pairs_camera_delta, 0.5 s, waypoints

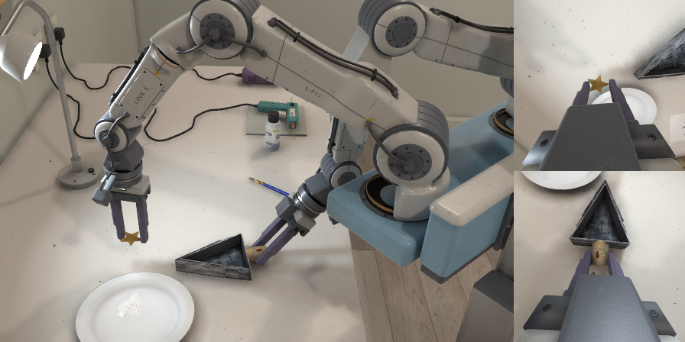R 6 168 1173, -64 70 32, -21 -56 80, 30. L -246 126 1133, -2 82 57, 98 13 -15, 37. Camera 824, 1 -82 -57

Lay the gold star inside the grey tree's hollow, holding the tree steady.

R: position x=+0 y=+0 z=+0 rotation rx=+0.0 ry=+0.1 rz=+0.0 grip=-10 | L: position x=+159 y=+10 z=-3 rotation rx=+0.1 ry=-17.1 rz=-12.6 grip=-4
